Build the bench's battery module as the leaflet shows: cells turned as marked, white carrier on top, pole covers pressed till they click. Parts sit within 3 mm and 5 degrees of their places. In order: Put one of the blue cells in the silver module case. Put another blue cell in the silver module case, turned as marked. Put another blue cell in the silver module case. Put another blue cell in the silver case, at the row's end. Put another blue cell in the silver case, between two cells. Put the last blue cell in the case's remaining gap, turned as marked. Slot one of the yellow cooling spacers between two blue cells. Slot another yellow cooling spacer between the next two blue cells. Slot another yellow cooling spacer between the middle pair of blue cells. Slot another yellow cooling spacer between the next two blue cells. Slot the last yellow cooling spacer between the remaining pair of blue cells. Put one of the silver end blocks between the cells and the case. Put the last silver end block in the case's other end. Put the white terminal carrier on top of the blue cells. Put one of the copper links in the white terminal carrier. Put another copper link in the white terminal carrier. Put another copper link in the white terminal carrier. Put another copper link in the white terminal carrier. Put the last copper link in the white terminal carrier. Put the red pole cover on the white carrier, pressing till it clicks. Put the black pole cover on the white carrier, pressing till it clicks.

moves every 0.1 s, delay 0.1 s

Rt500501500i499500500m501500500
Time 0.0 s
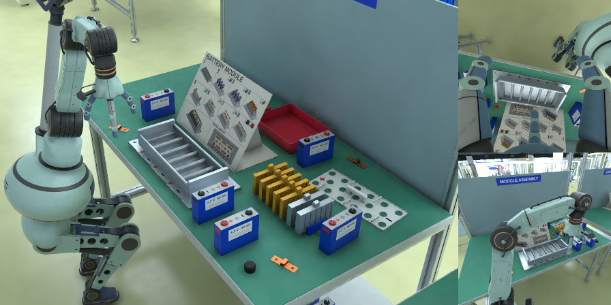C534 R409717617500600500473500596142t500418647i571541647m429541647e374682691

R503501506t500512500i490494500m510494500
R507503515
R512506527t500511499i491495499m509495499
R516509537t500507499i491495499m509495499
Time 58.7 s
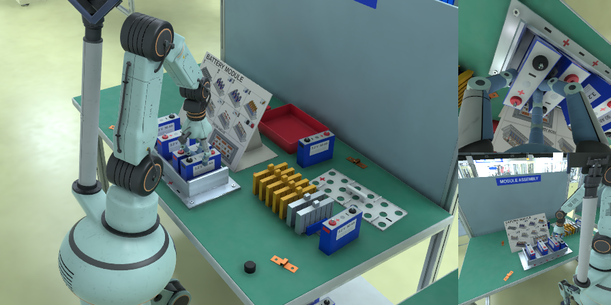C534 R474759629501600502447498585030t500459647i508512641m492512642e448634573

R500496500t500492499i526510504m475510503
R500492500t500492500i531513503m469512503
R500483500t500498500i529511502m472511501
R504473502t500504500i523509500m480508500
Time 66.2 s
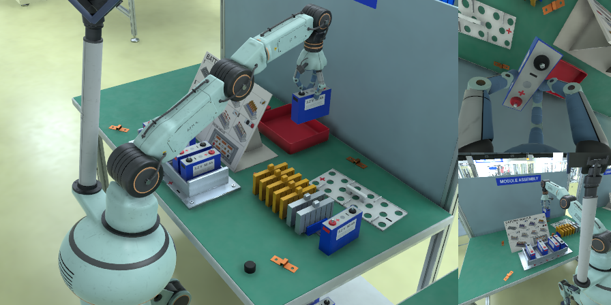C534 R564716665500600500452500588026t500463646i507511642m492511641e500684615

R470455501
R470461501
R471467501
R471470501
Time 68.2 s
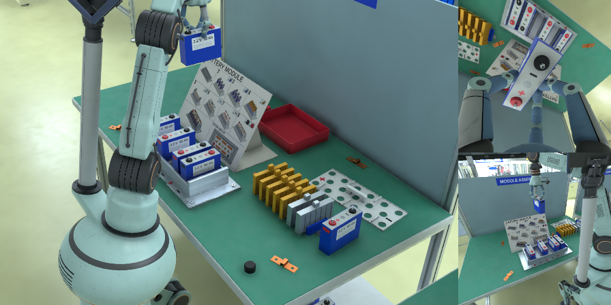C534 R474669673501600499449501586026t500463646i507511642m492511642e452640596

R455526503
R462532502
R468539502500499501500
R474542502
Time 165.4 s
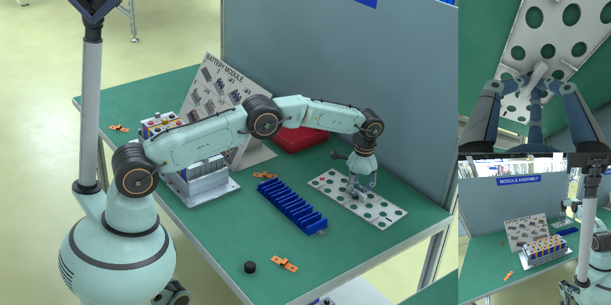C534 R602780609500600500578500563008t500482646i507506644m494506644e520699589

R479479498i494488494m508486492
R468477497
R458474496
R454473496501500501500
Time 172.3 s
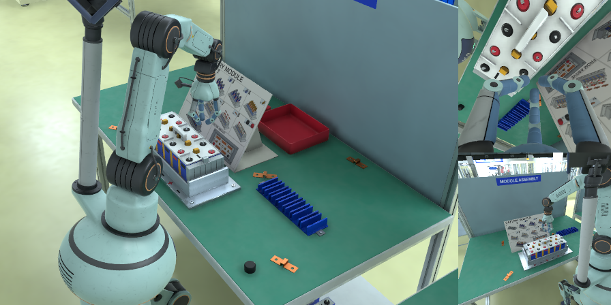C534 R480739651493600498571507571017t500482645i513508645m486508645e453636583

R550510488501482498500t500499501
R547512489501483498500m499501501
R541513491501485498500
R532512492500488498500
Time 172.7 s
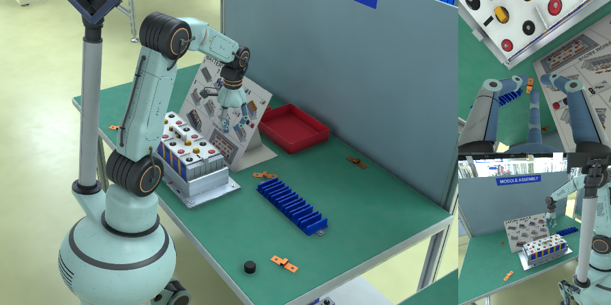C534 R502743646495600498550504587025t500479646i517510646m483510646e459639586

R521509495500493498500
R511506498500496498500
hold
R500500500500500500500
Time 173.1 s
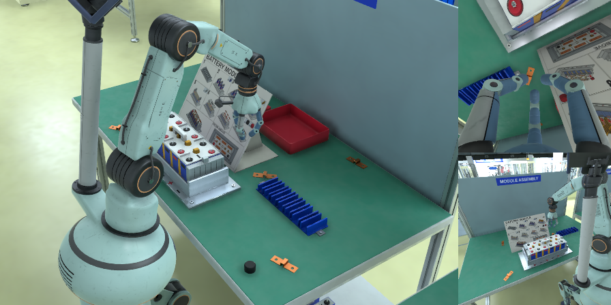C534 R512747643497600498538503592025t500479647i517510646m482510647e463641589

hold
hold
R508502498500497499500
R518506496500494499500
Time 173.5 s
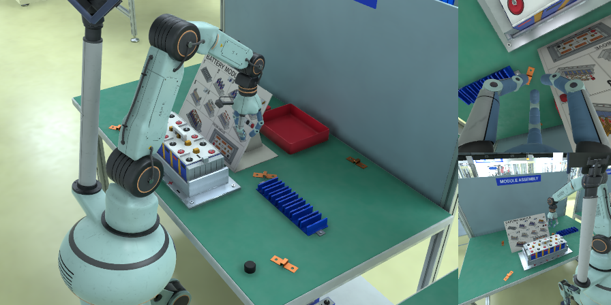C534 R513747643497600498537503593025t500479647i518510646m482510647e463641589

R526514494500491499500
R529522493501490499500
R524526494501491499500
R518528496500493499500
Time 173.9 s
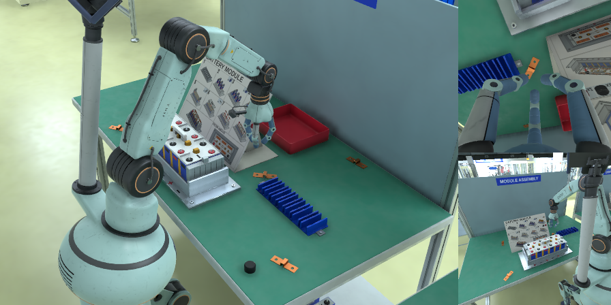C534 R524754640498600499525502597025t500479647i518510646m482510647e469644592

R512529497500496499500
R509529498500497499500
R505530498
R503529499500499500500
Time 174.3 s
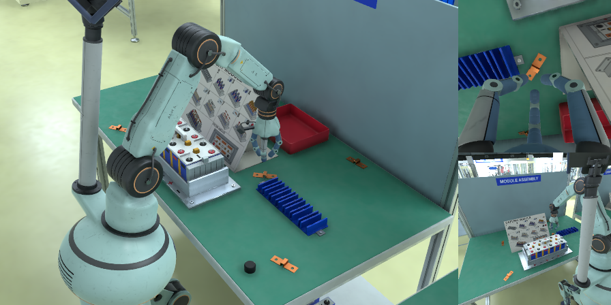C534 R529767639499600498518502598025t500479647i518510646m482510647e476650596

R502525500
R501520500
R500511500
R499504500
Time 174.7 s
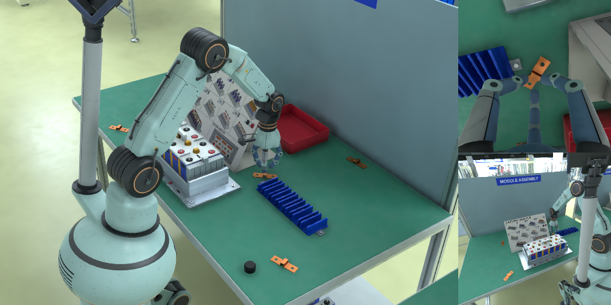C534 R530777639499600498517502598025t500479647i518510646m482510647e481654600

hold
hold
R500506498
R500511497500501499500
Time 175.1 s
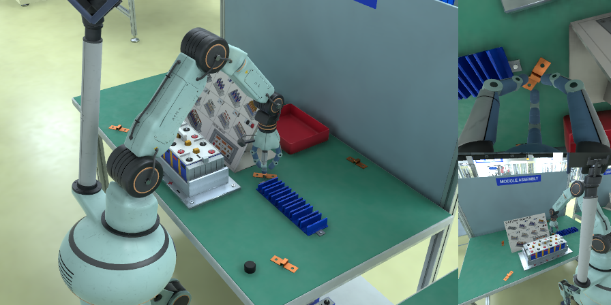C534 R530778639499600498517502598025t500479647i518510646m482510647e482655600

R500508498
R500505499500500500500
R500506499
R500509500
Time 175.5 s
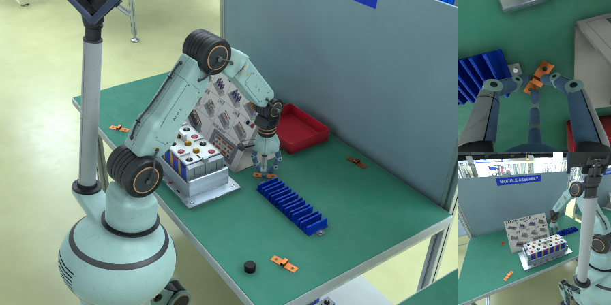C534 R530782638500600498518502598025t500479647i518510646m482510647e483656601

R500507500
hold
hold
Rt500505500i496498500m505497500
hold
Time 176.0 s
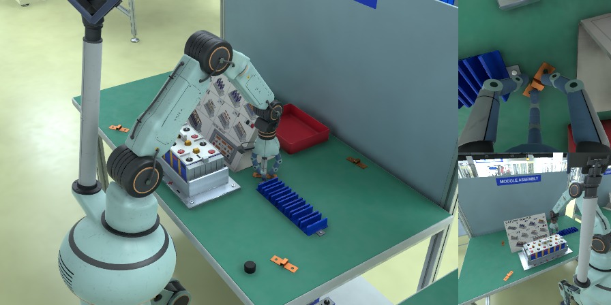C534 R530784638499600498518502598025t500479647i518510646m482510647e484657602

Rt500505500i496498500
Rt500505500i496497500m505497500
Rt500501500i500499500m501499500
Rt500503498i496497498m505497497
Rt500503498i495498497m506497496
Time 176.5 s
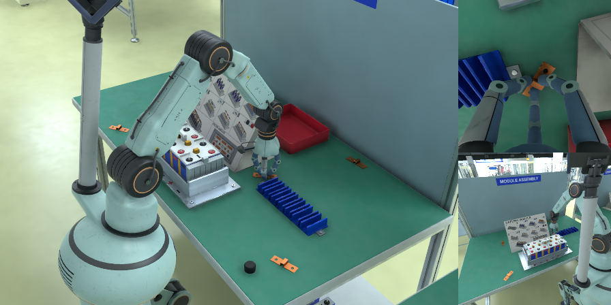C534 R530784638500600498518502598013t500486647i514507647m487507647e484657602

Rt500505498i494497497m507496497
Rt500504499m506497498
Rt500503499
hold
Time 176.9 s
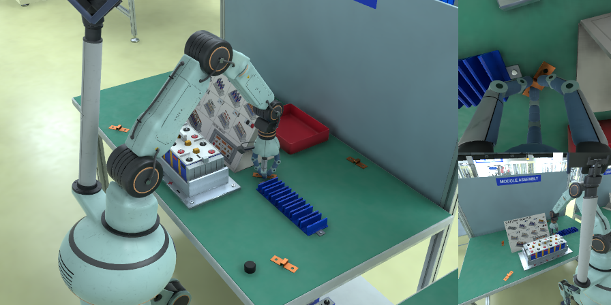C534 R530784638500600498518502598011t500488646i513507646m489506646e484657602

Ri494498498
hold
R500494500
R500485500
R500476500
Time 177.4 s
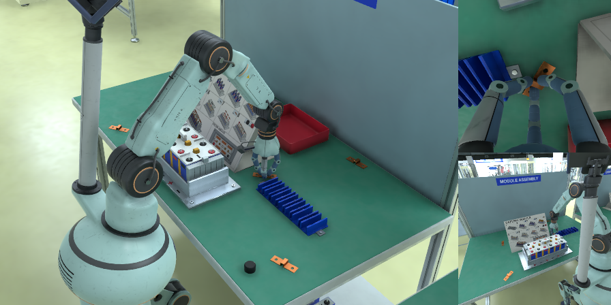C534 R530783638500600498518502598011t500488646i513507646m489506647e484657602

R500469500
R498466500500501500500
R494466500500503500500
R489468500500505500500
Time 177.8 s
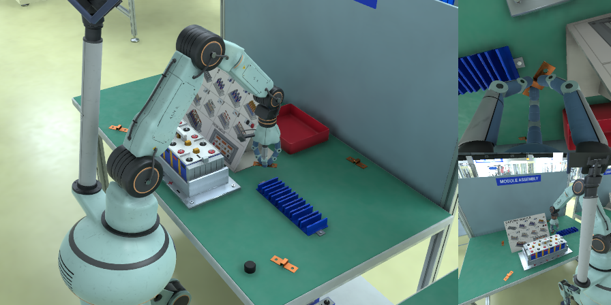C534 R529772638500600499518501598011t500488646i513507646m489506647e478651597

R484470499500508501500m506499497
R477470499500511501500
R471472499500514500500
R464473499500517500500
